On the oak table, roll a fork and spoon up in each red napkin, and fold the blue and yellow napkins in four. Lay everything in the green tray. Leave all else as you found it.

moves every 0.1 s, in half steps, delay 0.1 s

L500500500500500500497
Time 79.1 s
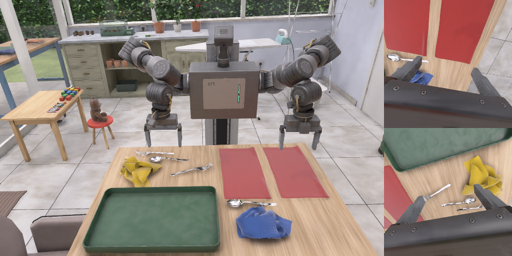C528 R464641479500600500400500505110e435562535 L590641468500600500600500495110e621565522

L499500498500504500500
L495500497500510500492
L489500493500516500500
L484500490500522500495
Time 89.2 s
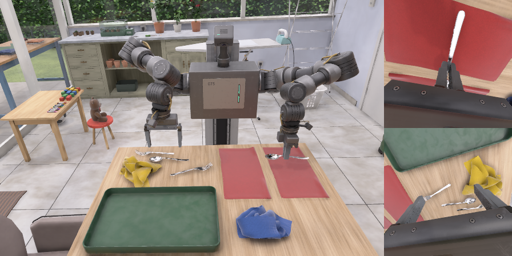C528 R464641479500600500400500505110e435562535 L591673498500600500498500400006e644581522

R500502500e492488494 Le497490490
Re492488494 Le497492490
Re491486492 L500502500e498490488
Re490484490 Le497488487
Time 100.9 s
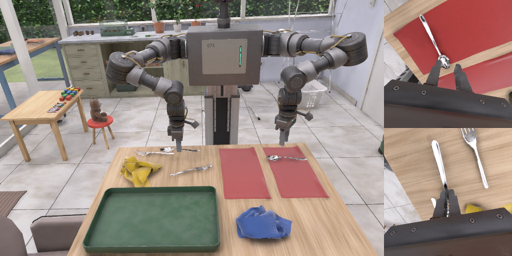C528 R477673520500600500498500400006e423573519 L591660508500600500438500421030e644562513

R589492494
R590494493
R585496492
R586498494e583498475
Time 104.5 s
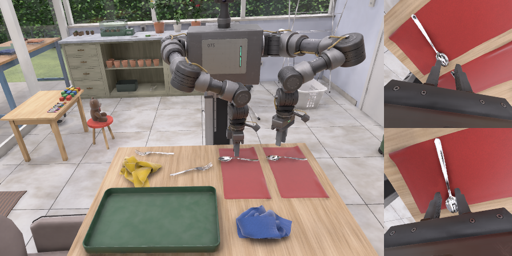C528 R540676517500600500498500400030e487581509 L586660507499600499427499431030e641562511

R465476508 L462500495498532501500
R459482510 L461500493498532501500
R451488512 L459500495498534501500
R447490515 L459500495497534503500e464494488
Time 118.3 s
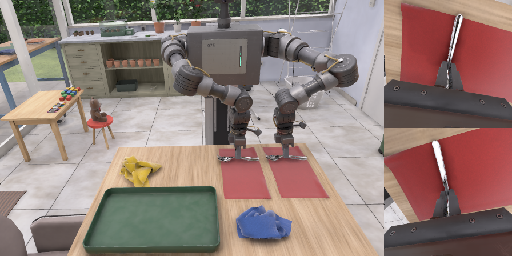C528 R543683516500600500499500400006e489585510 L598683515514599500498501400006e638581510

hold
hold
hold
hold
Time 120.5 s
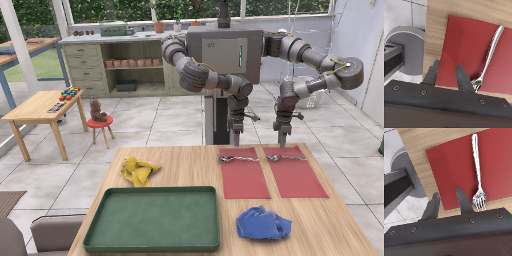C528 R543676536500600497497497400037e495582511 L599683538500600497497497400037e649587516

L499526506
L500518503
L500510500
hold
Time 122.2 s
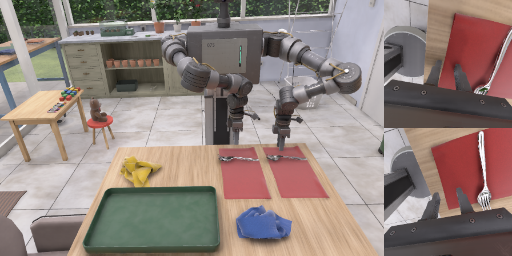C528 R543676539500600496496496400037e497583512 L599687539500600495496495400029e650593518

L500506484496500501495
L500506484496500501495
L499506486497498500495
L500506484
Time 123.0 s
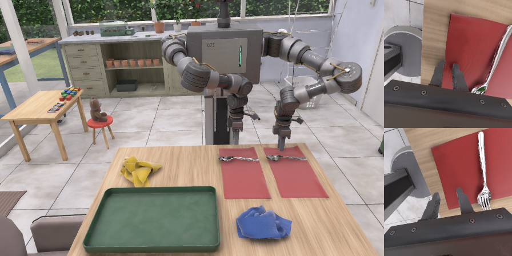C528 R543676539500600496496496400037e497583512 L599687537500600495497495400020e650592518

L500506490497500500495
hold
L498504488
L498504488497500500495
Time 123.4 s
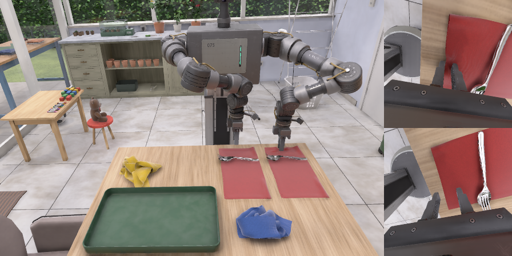C528 R543676539500600496496496400037e497583512 L599687537500600495496495400015e650592518

L498504488
L501504492497500500497
L501504492
L499504493500500500497
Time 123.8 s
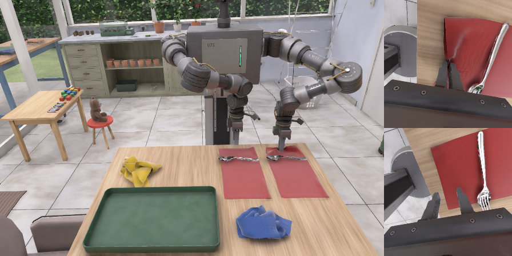C528 R543676539500600496496496400037e497583512 L598687535500600493496493400006e650592518

hold
hold
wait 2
L500504497500498500505
Le497498497
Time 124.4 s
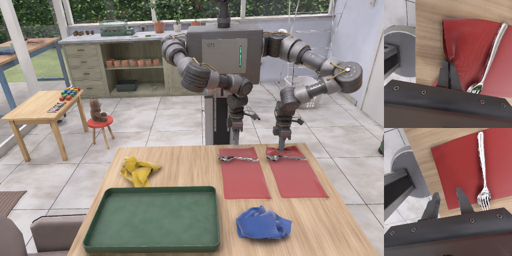C528 R543676539500600496496496400037e497583512 L598687535500600493496493400002e650591518

hold
hold
L500496500
L500488500
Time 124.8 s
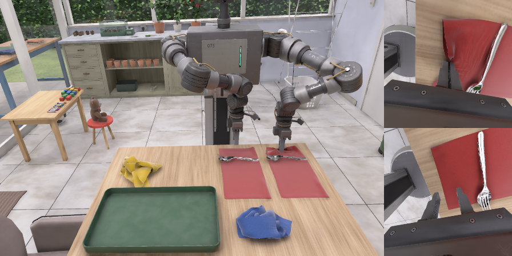C528 R543676539500600496496496400037e497583512 L598687534500600493497493400002e650591518

L500478497
L499470496
L498466491503500500500
L500468490507500499500
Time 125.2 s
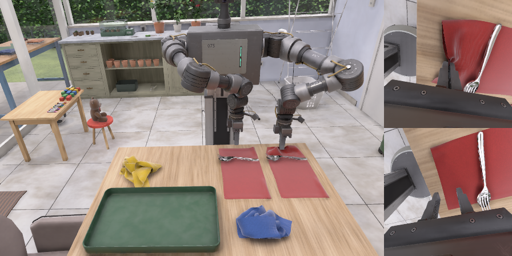C528 R543676539500600496496496400037e497583512 L599683534500600493497493400002e650588517

L499468483512500498500
L499468477514500499500
L498472473517500499500
L498476473518500500500
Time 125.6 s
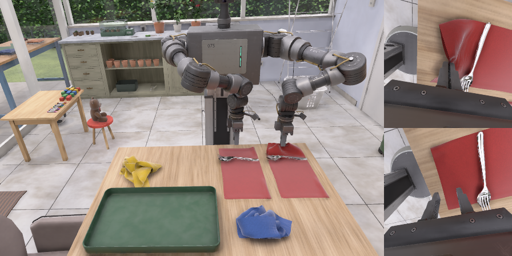C528 R543676539500600496496496400037e497583512 L598677531500600500497500400002e650581516

L499480470518500500500
L497482468518500500500
L499486470517500499500
L498490473514500499500
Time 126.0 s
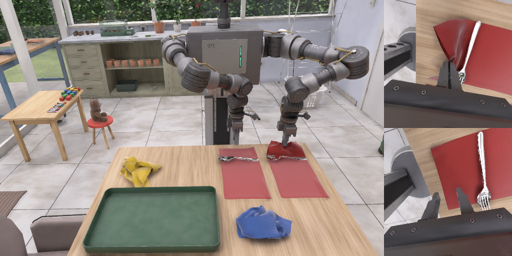C528 R544676539500600496496496400037e497583512 L598673525500599512497512401002e651575517

L499494477510500500500
L499496483507500499500
Le492490494
hold
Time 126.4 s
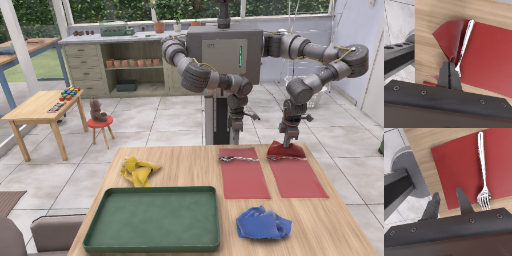C528 R543676539500600496496496400037e497583512 L598671520501598521497521402002e650574516

hold
hold
hold
hold
hold
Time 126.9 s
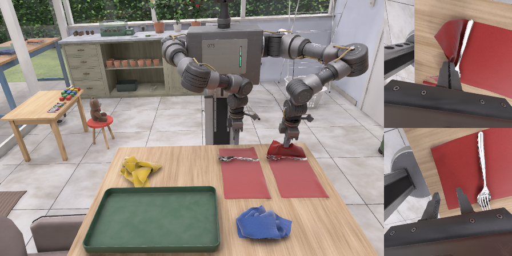C528 R544676539500600496496496400037e497583512 L598671520501598521497521402002e649573515

L499500493504500499500
L499500486508500501500
L496502477513500500500
L497504474516500500500
L499506470519500498500
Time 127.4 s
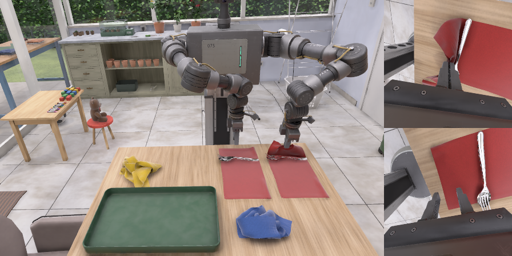C528 R543676539500600496496496400037e497583512 L598671518501597526497526403002e648573514

L499508470520500499500
L497510471520500499500
L498510473520500499500
L498512473517500499500
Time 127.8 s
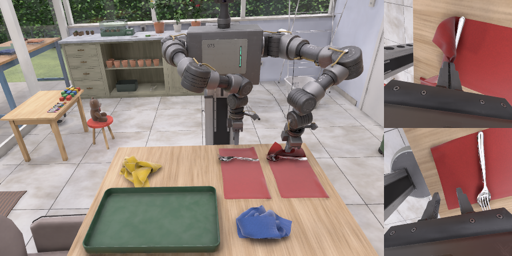C528 R543676539500600496496496400037e497583512 L598673512501592538497538408002e641574511

L500516474517500499500
L499520477516500497500
L498524478517500499500
L499522480514502499500
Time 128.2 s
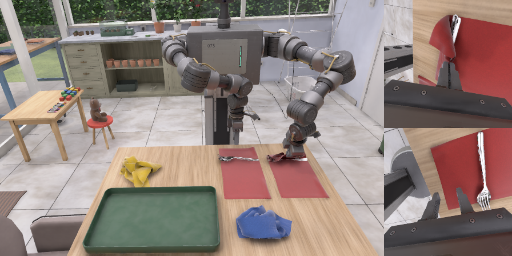C528 R543676539500600496496496400037e497583512 L598676507501587550497550413002e632578507

L499520483513500500500
L498516488509500498500
L498512491507500499500
hold
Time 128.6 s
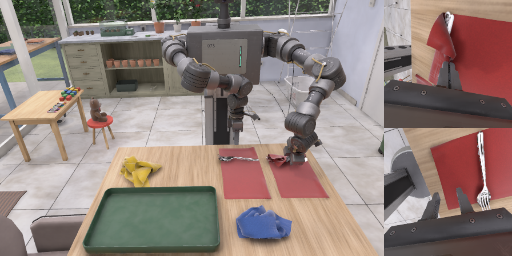C528 R543676539500600496496496400037e497583512 L598680503502582557498557418002e622583504

hold
L500500500
hold
hold
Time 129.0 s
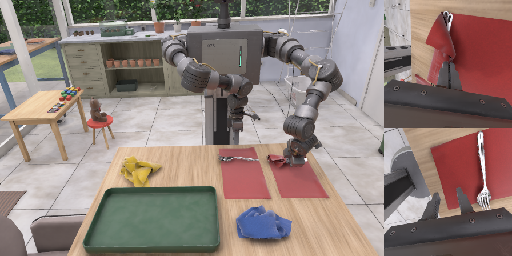C528 R543676539500600496496496400037e497583512 L597681503502581559497559419002e620584503

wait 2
L500502497500500500510
L501506494500500500515
L499506493
L498506491500500500519
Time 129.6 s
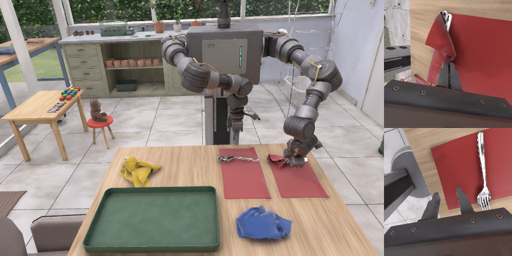C528 R543676539500600496496496400037e497583512 L598681502502581559497559419005e619584503

L498506491
L499506493
hold
hold
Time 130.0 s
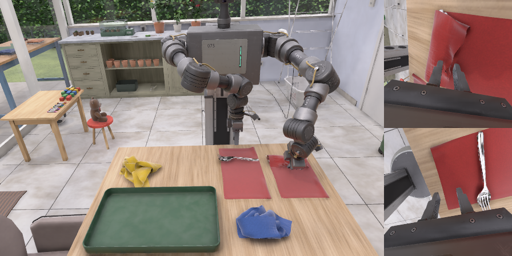C528 R543676539500600496496496400037e497583512 L597682501502581559497559419024e617585503

hold
L501488494496500501503
L503476487490500500508
L503466482484500500500
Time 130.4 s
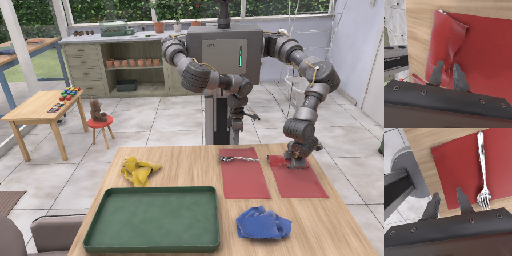C528 R543676539500600496496496400037e497583512 L598681500502582557497557418025e617585503

L506466482480500501517
L510476484477500501500
L515486487474498500519
L517494489472498500500
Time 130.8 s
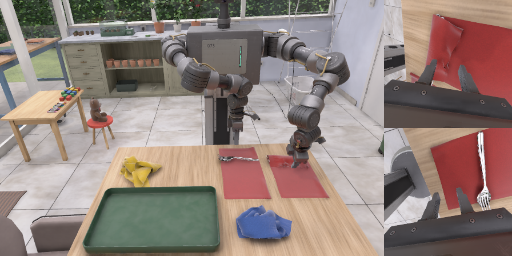C528 R543676539500600496496496400037e497583512 L599676496502589545497545411055e626578505

L521494491470498501520
L522496492470500501500
L523496494471500503519e559478527
L523500496473498502500e554484525
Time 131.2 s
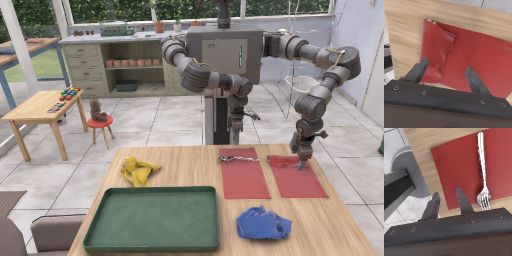C528 R543676539500600496496496400037e497583512 L603675495501596526498526404089e639574509

L523502496473498502510
L522512498474498500500
L519520498477500501504
L516524500483500501500
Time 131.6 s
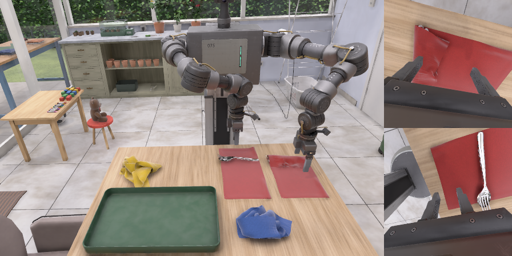C528 R543676539500600496496496400037e497583512 L608676494500600509499509400110e649572515

L510520500487500500500
L506512501
hold
L500500500
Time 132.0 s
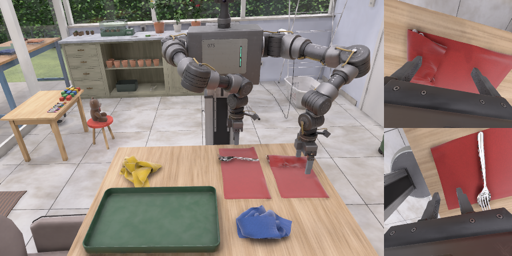C528 R544676539500600496496496400037e497583512 L610680494500600501499501400110e653575518

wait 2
L499506498
L500512497
L499518496
L499522496
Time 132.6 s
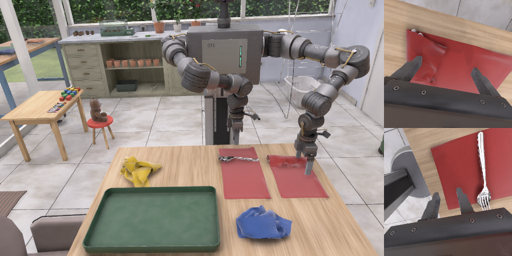C528 R543676539500600496496496400037e497583512 L610681494500600501499501400110e652576517

L497526497
L499526498
L500520500
L500514500
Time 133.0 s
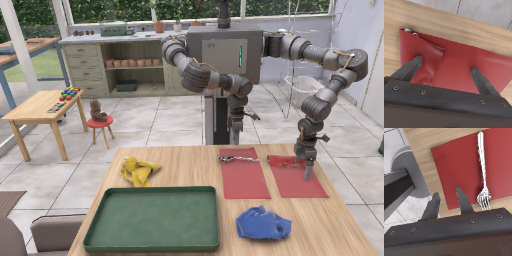C528 R543676539500600496496496400037e497583512 L609686493500600501499501400110e651579517

L500506500
hold
hold
L504504499
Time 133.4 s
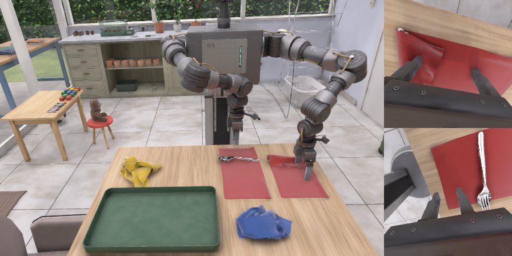C528 R543676539500600496496496400037e497583512 L609687493500600501499501400110e651580517

L508504501
L513504500
L517504502
L521504501
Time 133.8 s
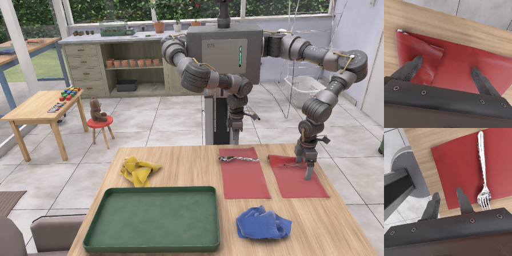C528 R543676539500600496496496400037e497583512 L611687493500600501498501400110e652580517

L521504501
L520504499
L518504500
L514504501
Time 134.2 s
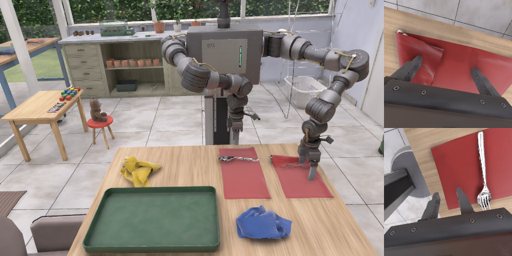C528 R543676539500600496496496400037e497583512 L614687493500600501499501400110e654580519

L511504501
hold
hold
hold
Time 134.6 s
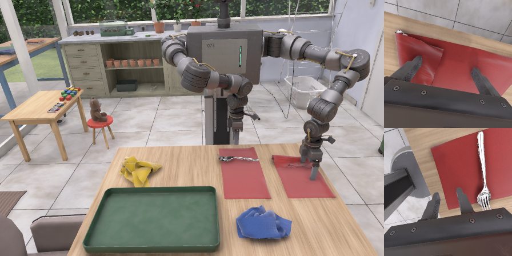C528 R543676539500600496496496400037e497583512 L615687493500600501499501400110e655580520

L508504501
L513504500
L518504500502502499500
L524504501
L527504501
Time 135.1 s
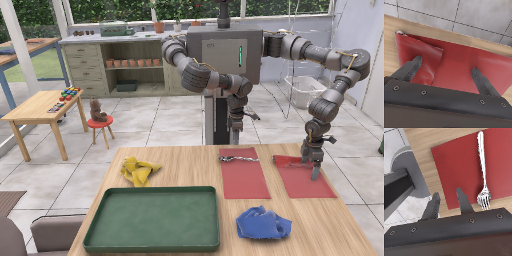C528 R543676539500600496496496400037e497583512 L617687493500600501498501400110e656580520

L528504500500502500500e517512514
L528504500
L531504500
L528504500502502499500
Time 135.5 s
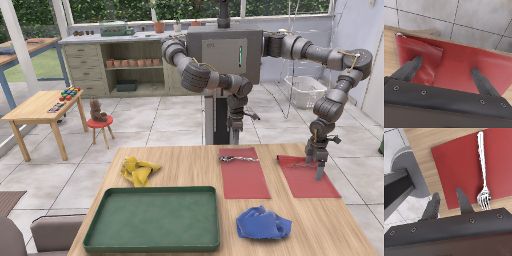C528 R543676539500600496496496400037e497583512 L622687493500600501497501400110e659581523

L528504500
L524504501
L521504501
L518504500
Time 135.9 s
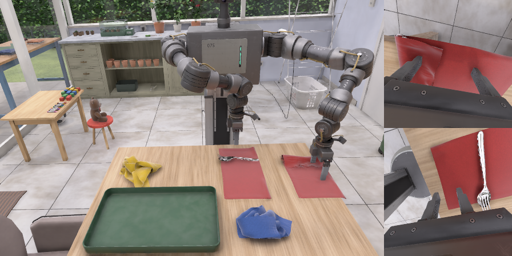C528 R543676539500600496496496400037e497583512 L627687492500600501496501400110e662580525

L514504501502502499500
L508504501
hold
hold
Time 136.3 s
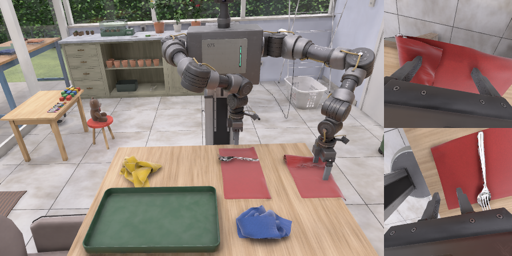C528 R543676539500600496496496400037e497583512 L629687492500600501495501400110e663580526

hold
R503506500 L501492502
R506514501 L503480500
R508522501 L503466500
R510526502497502500500 L503458500500500500495
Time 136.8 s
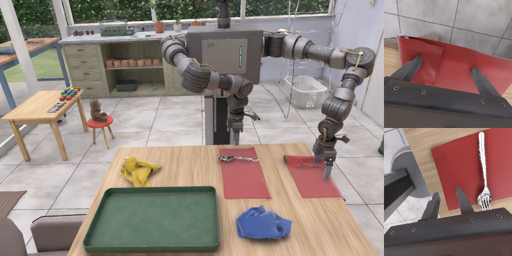C528 R544677539500600496497496400037e497584512 L629686492501600501495501400110e663579526

R508530504 L501452502500504500500
R507532502496502501500 L504452502500510500500
R504532502497502500500 L507454502500518500500
R503526500 L511456504500524500495
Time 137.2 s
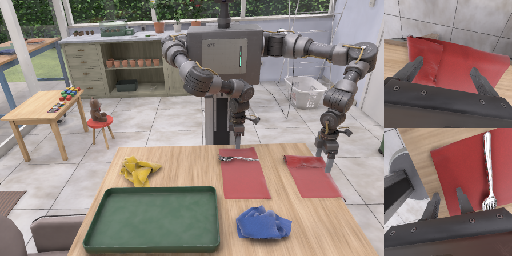C528 R545683539499600495495495400037e500588514 L630677493501600501492501400105e665574528

R500520500e503510503 L512456508500528500500
R500514500 L515458511500528500495
L517460514500528500500e518470522
L521462516500528500495
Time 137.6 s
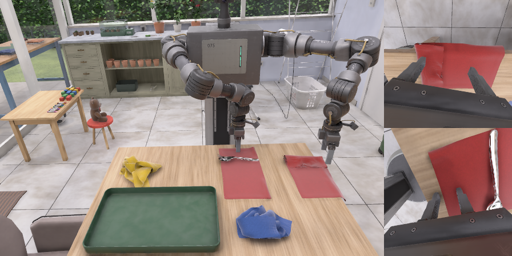C528 R546687539500600494495494400037e501591515 L632668494501600501474501403095e669569532

L520468515500526500500
L519474513500520500495
L515482511500516500500
L510488510500512500495
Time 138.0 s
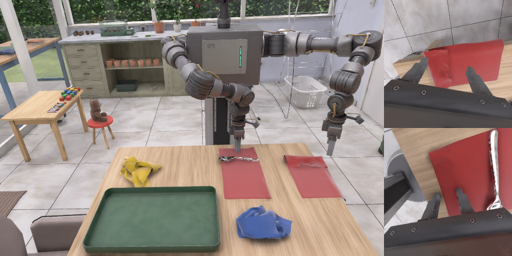C528 R546687539500600494495494400037e501591515 L636662497501600500458500409085e672565537

L504494505
L501496502500502500495
hold
L500500500500500500495
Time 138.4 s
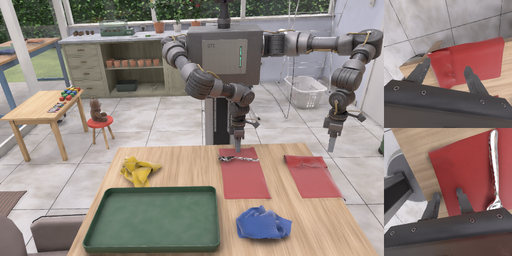C528 R546687539500600494495494400037e501591515 L638660498500600500453500412075e674564539

hold
R500504500500500500497 L500500500500500500495
hold
R499504498500500500495 L500500500500500500495
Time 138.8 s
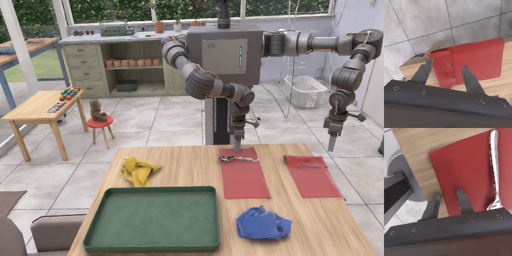C528 R546687539500600494495494400037e501591515 L638660498500600500453500412065e674564539

R498504494498500501496
R498504491498500501495
R500504490497500500495
R498504488499500498495 L499500498
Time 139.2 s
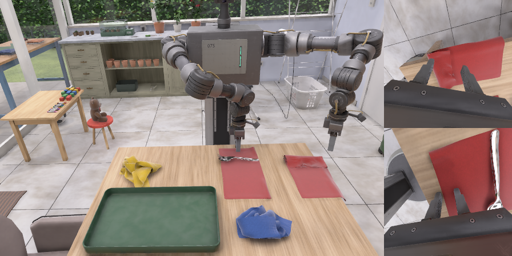C528 R546687540499600495495495400028e501591515 L638660498500600500453500412060e674564539

hold
R498504491498502501495
R497504490
R498504491497500500495
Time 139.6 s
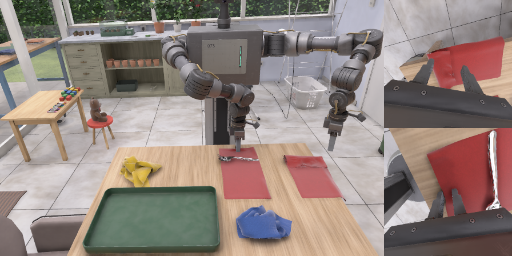C528 R546687538500600495495495400019e500591514 L638660498500600500453500412060e674564539

R498504488
R499504493500500500496
hold
R501504494500500500497
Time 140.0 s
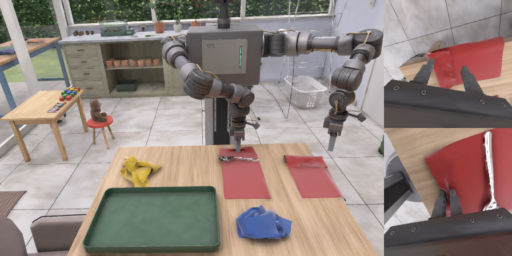C528 R546687537500600494495494400010e499591514 L638660498500600500453500412060e674564539

R499504493
R499504493500500500497
R498502494
R498502494
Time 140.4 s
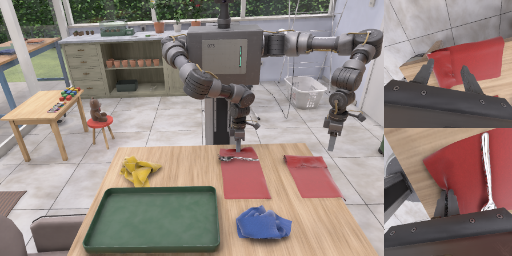C528 R546687536500600494495494400003e499591514 L638660498500600500453500412060e674564539

R498504494
hold
R499502498500500500505
hold
